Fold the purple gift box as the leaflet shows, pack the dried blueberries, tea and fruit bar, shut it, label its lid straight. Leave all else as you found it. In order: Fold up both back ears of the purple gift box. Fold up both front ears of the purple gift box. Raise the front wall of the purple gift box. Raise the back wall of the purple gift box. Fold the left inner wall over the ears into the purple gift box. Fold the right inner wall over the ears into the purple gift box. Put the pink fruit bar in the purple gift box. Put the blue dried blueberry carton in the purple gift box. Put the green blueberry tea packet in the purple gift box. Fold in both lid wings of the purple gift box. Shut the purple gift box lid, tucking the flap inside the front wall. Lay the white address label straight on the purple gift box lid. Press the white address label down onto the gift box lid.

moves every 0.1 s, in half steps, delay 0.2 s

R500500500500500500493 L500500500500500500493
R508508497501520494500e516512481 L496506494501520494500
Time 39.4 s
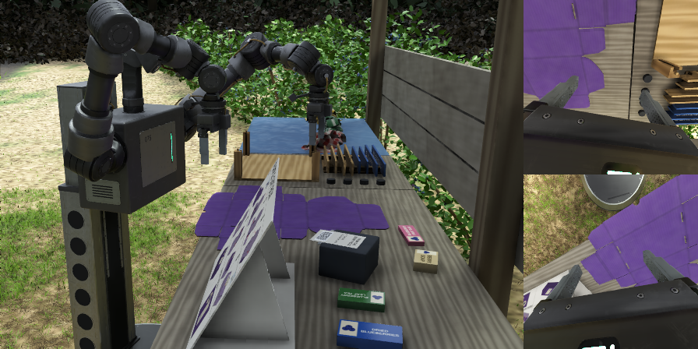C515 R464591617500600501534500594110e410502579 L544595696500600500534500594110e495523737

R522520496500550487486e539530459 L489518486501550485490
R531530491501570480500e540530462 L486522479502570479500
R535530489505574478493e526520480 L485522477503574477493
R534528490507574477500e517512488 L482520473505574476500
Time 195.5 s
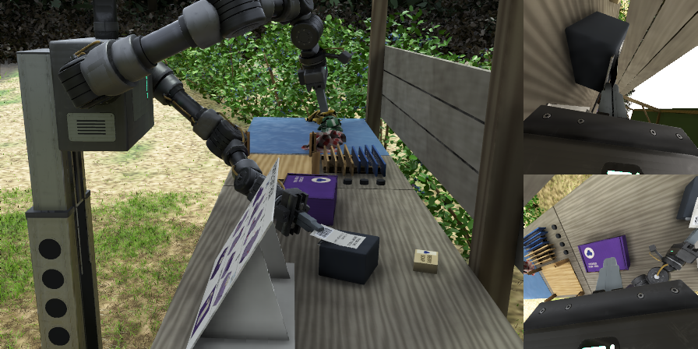C515 R539556613526593526483531406000e483493547 L532618554560519422518402490000e470587666

L489454517e526480538
L488446528e528478546
L487446547500498500500
L489450571499496497500
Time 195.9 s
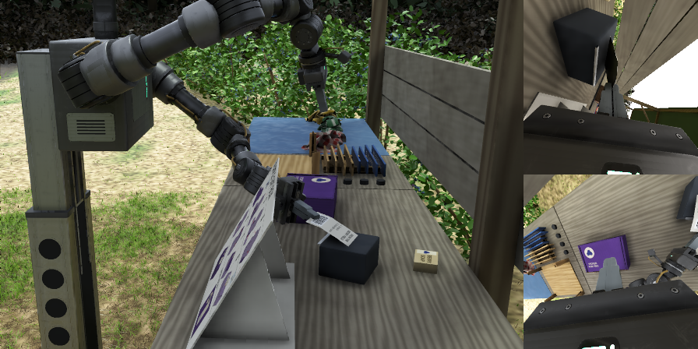C515 R539556613526593526483531406000e483493547 L529610557560519422518402490000e474585672

L493464593499494497500
L499478607499492497500
L500488614499490497500e499500605
L498494615499490497500e492498604
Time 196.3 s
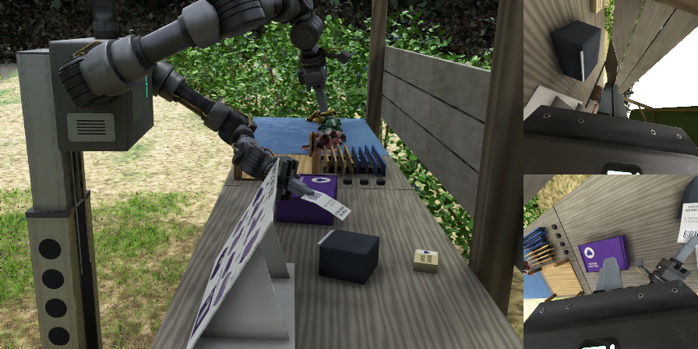C515 R539556613526593526483531406000e483493547 L527600571562518424518402491000e478583688

L495496616500490500500
R499506502 L492498617500490500500
R502540519 L491498616500490500500
R504578536 L491500616500490500500e466494597
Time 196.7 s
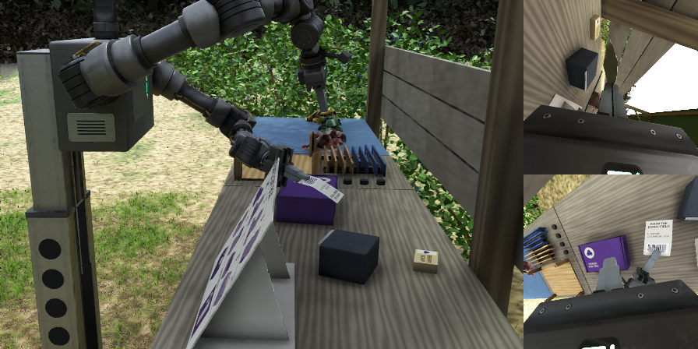C515 R539556613526593526483531406000e483493547 L527598596568518429517402492000e477583710

R507598544 L492504617499488502500e462490593
R508598547 L495510616499488502500e457492590
R504596545 L496514614499490502500e451490587
R502596544 L497516613500490500500e450486582
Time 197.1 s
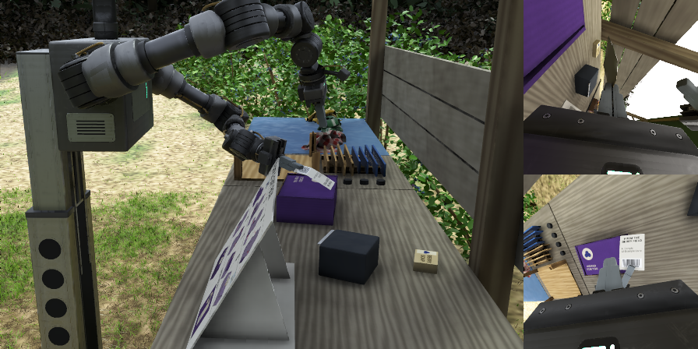C515 R540570619525593526483531406000e487501552 L525598621573518434518402494000e470582731

R505594543 L504522603500490500500
R505596543 L509528589499490502500
R504588540501500498500 L510518552
R504574531
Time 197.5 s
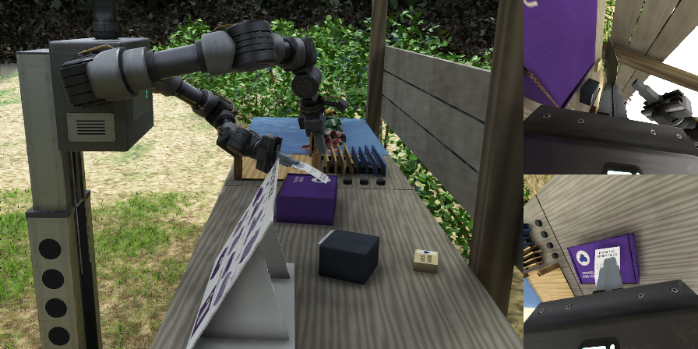C515 R541591629525593526483530406000e491514561 L524602645578519440520402495000e459579749

R502542519
R500512504 L499498497
hold
hold
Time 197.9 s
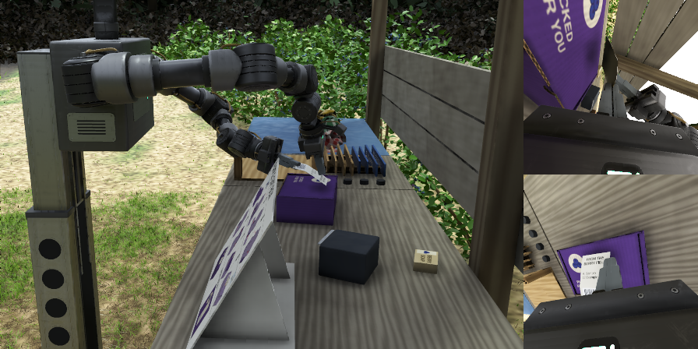C515 R542606636526593526483531406000e492525568 L526604651579519442521402496000e456578753

hold
hold
L504512493
L505524489
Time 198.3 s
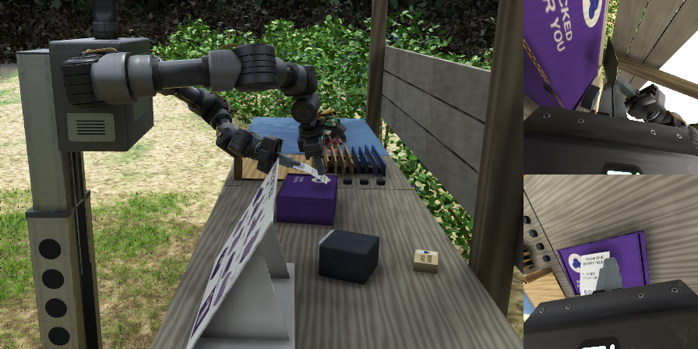C515 R542606636526593526483531406000e492525568 L525604651579519442520402496000e456578753

L504528493
R501502503 L498528499
R506518523 L493530501
R508534542 L490526502
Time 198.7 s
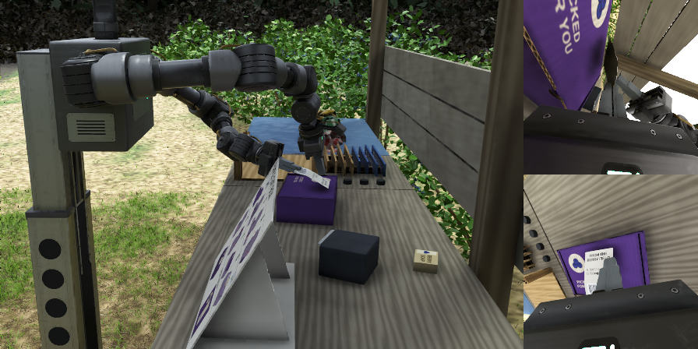C515 R542606636526593526483531406000e492525568 L526608650579519442520402496000e456581751

R506544550 L490524502
R503542547 L492522503e496508496
R499538529 L493518501e498506495
R499528506 L496512500
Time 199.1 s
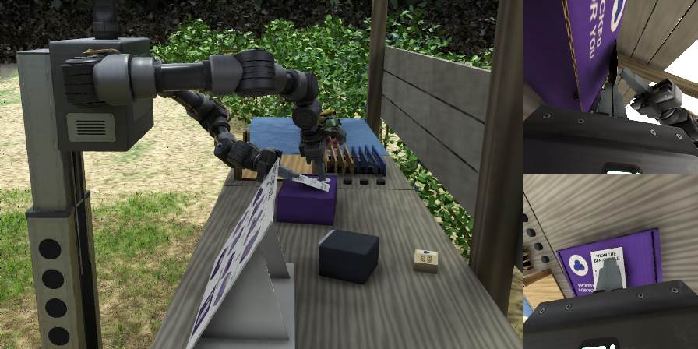C515 R543611641526593526483531406000e492530577 L525613650579519442521402496000e454584750

R501522498 L496506498
R501516498
R500510500
hold
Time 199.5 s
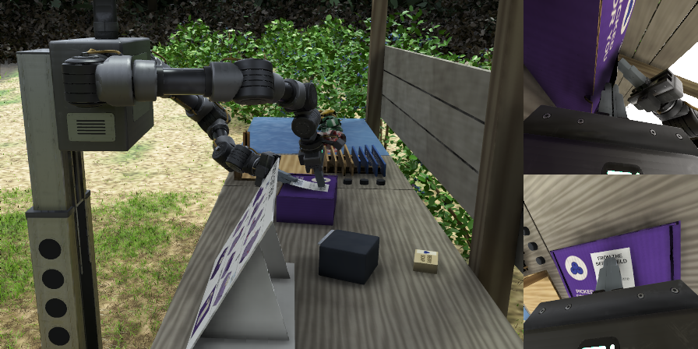C515 R543618646526593526483531406000e491535581 L524617650579519442520402496000e454585749

hold
L500500500500500500512
hold
hold
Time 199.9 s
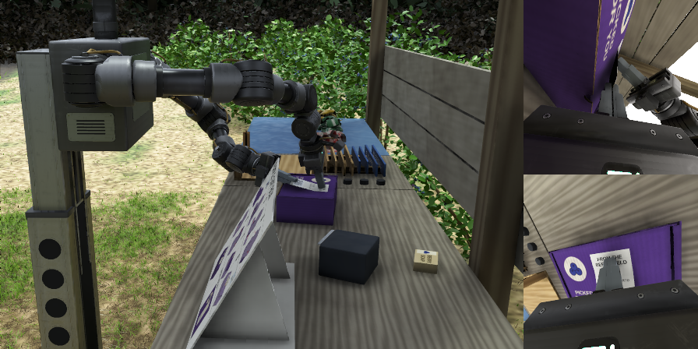C515 R543619646526593526483531407000e491535581 L524617650579519442520402496000e454585749

hold
hold
hold
L495500502
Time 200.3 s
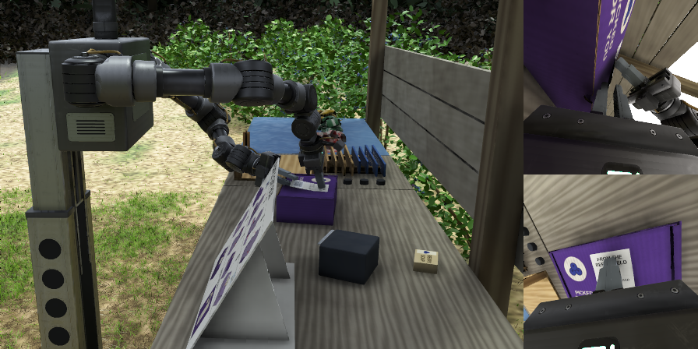C515 R543619646526593526483531407000e491535581 L524616650579519442520402496012e454585749

L484498505
R495500502 L475496505
R490486502 L473494504
R475482505 L468488515500500500510
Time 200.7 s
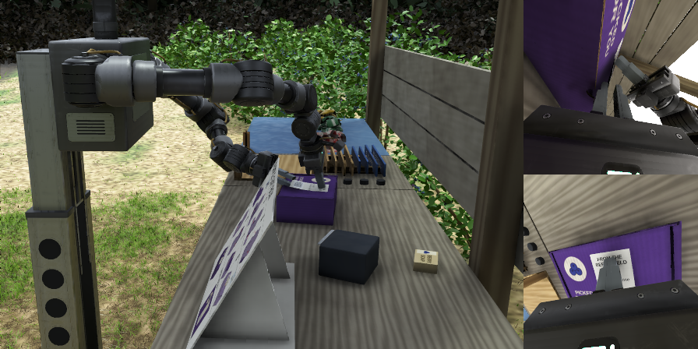C515 R543619646526593526483531407000e491535581 L521616651579519442520402496012e453585750

R454490506 L460476536
R452506507e505496487 L462466553500500500519
R470518507 L476462557e473456554
R489520504 L493460559498500499509e477448549
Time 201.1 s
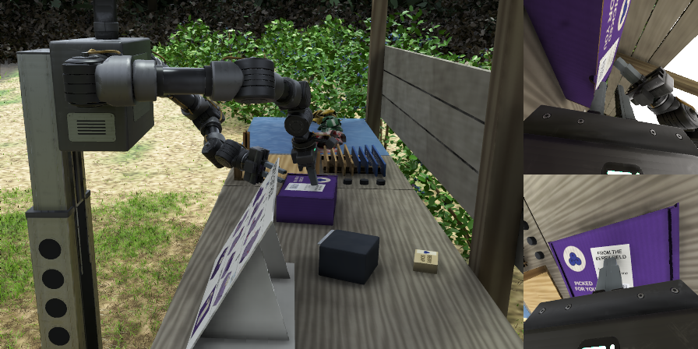C515 R536618648526593526483531407000e492533579 L514613656579519442521402496025e448585755

R497512501 L504460558
R496498498 L504470545500500500500
R491484500 L503484521
R476480503
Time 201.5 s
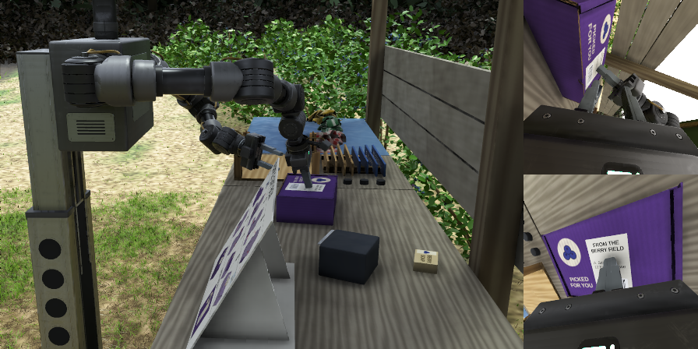C515 R534620648526593526483531407000e492534578 L512604669580519442520402496040e442574766

R456490507
R452508507
R470522505
R487524503
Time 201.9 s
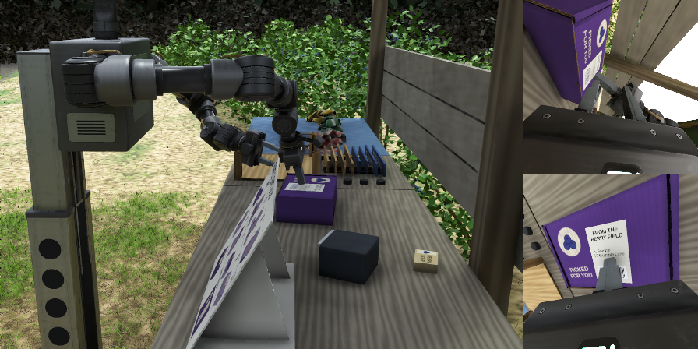C515 R529617649526593526483531406000e492532577 L512603670580519442520402496040e441571769

hold
R498488499
R496456496
R493428478500500500520
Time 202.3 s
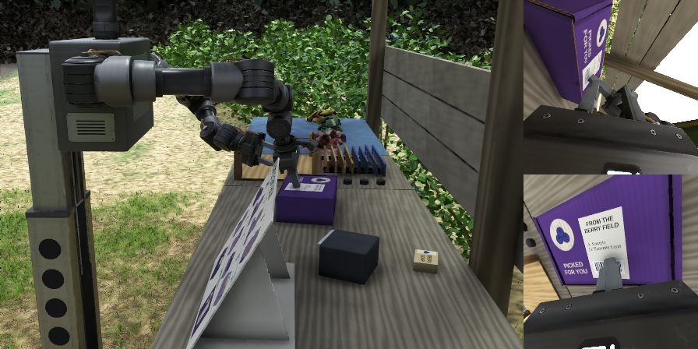C515 R525620650526593526483531407000e492534577 L512603670580519442520402496040e441571769

R487420451
R482422430500500500540
R479426422e495440421
R484444438
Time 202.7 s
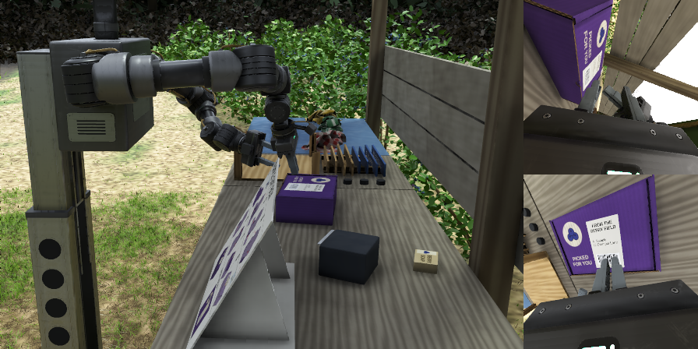C515 R522605643526593526483531406013e492525570 L512603670580519442520402496040e441571769

R492472471
hold
hold
hold
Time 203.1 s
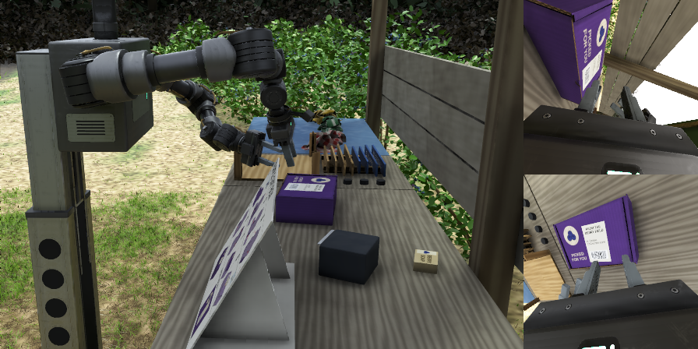C515 R519596633526593526483531407040e491516557 L512603670580519442520402496040e441571769

hold
hold
hold
hold
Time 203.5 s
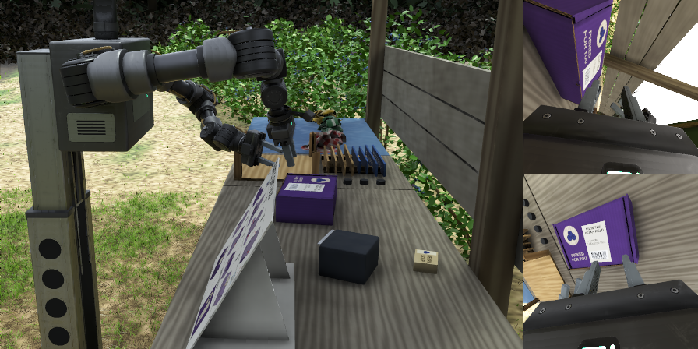C515 R520596633526593526483531406040e491516557 L512603670580519442520402496040e441571769

hold
hold
hold
hold
hold
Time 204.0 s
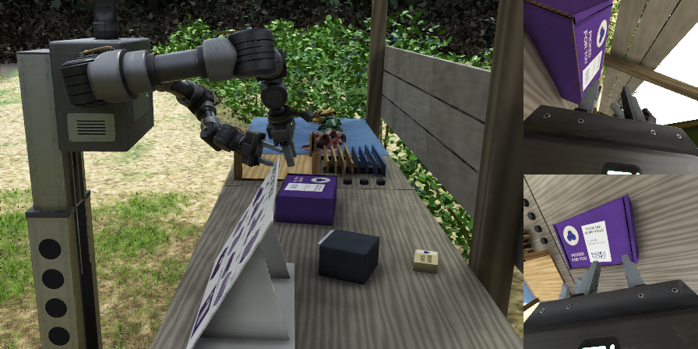C515 R520596633526593526483531406040e491516557 L512603670580519442520402496040e441571769

hold
hold
hold
hold
